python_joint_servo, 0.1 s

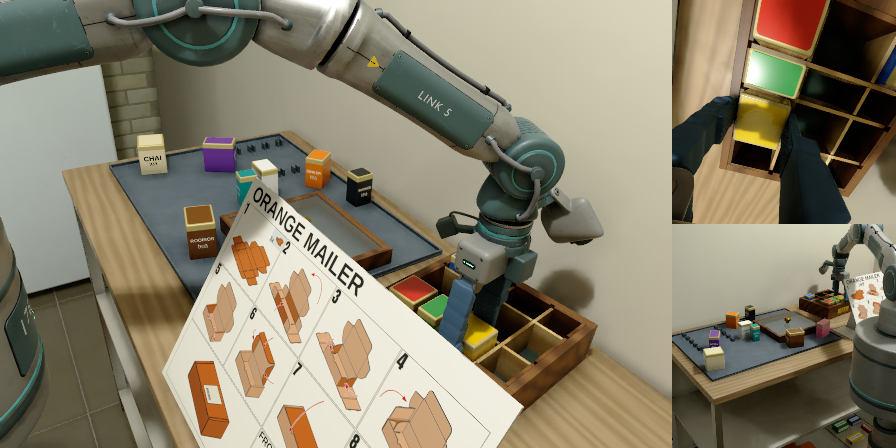R joints 19 70 51 0 59 56, 730 -241 75, 0 0 -100, 96 26 0, 59. Torso joints 258. Base. Camera 295 -666 565, 38 77 -51, 91 -42 4
arm.servo_j([0.332, 1.220, 0.891, -0.001, 1.028, 0.973])
arm.gripper.move(0.059)
torso.move(0.258)
base.move(0.000, 0.000, 0.000)

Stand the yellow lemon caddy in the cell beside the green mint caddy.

arm.servo_j([0.332, 1.213, 0.891, -0.001, 1.036, 0.973])
arm.gripper.move(0.068)
